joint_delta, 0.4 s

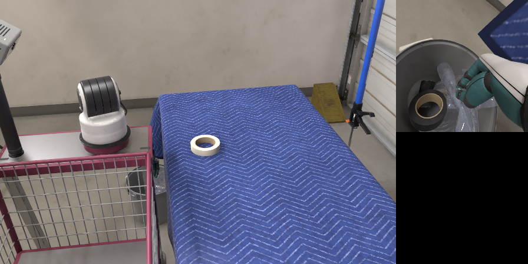R joints -18 116 -39 69 151 27 -96, 800 -216 288, -21 2 -98, 94 -27 -21, 0, tips 16 42 121, 22 51 126, 4 44 124, -12 47 122. Camera -902 -307 1596, 85 -9 -52, -11 -99 -2

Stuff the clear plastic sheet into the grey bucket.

R627519626348213373603500t504529484i497476488m501491494r500500500
